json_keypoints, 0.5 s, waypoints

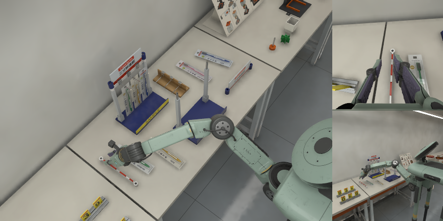R 910 333 110, 63 18 -76, 10 -98 -16, 30. Base. Camera 161 694 1611, 39 -40 -83, -78 -63 -6
{"arm": {"points": [834.1, 310.4, 200.3, 907.2, 357.4, 113.8, 912.0, 307.8, 105.7]}, "base": [0.0, 0.0, 0.000]}

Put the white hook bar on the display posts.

{"arm": {"points": [812.6, 328.2, 161.2, 888.8, 356.4, 69.3, 890.7, 306.0, 69.3]}}
